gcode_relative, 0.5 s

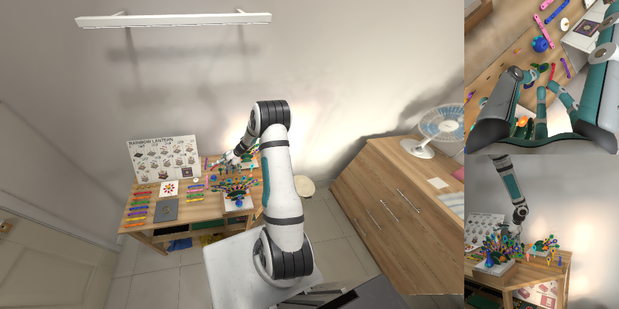R 631 3 133, 21 48 -85, 97 -22 11, 22, tips 0 -19 147, 113 -37 129, 11 15 147, -12 15 147, -108 -35 133. Base. Camera 18 161 938, 63 -22 -74, -32 -95 0

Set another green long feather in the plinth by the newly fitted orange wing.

G91 G1 X4.5 Y27.0 Z-19.6 A0.5 B-0.1 C-0.5 S22.0
